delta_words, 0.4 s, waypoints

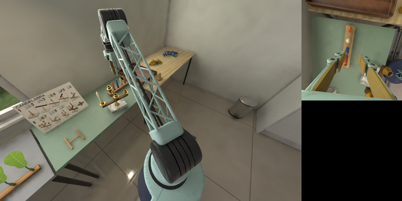R -393 613 1008, 1 100 -2, 80 -2 -59, 50. Base. Camera 1602, 0 73 69, 100 0 0

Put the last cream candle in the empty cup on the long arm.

R right 10 down 51 away 53 tipaway 1 B500500500
